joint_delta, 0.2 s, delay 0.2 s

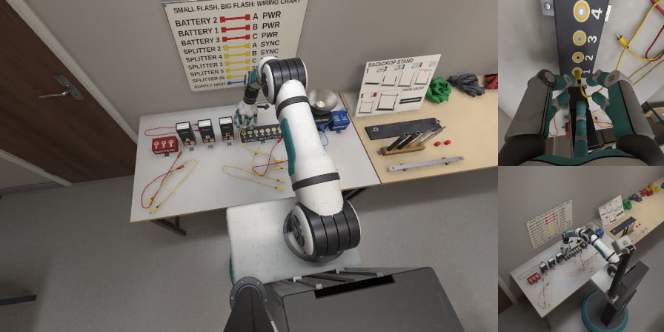R joints -3 69 66 16 55 -137, 672 91 867, -18 22 -96, -62 74 28, 40, tips 0 -28 147, 26 -9 146, 16 22 146, -17 23 147, -26 -9 147. Torso joints 815. Base. Camera 6 177 1741, 44 -7 -90, -17 -99 0

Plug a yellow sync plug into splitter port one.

R499418598466458648492t500505500i496501501m497496501r502496500l505502500 B500500500
